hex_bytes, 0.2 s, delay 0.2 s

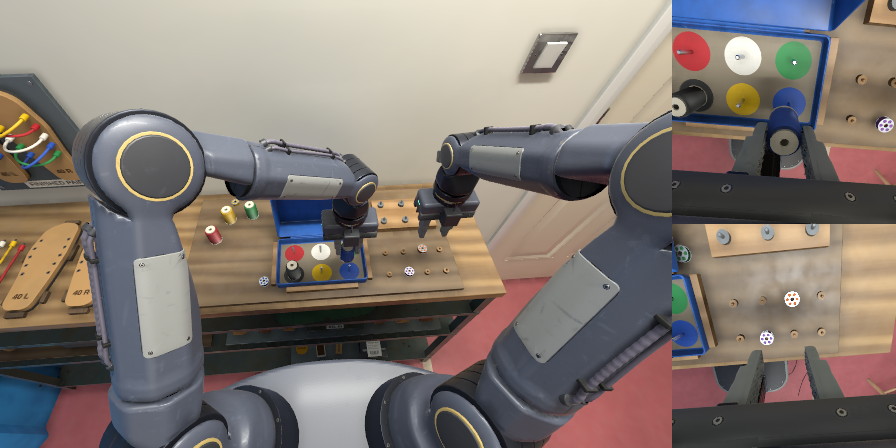R 219 550 388, 0 100 0, 100 0 7, 40. L 27 589 365, 0 100 0, 100 1 7, 33. Base. Head -4 53. Camera 716, 0 80 59, 100 0 0

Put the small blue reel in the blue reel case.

800800800800800800A1E800800800800800800FFF800800800800800
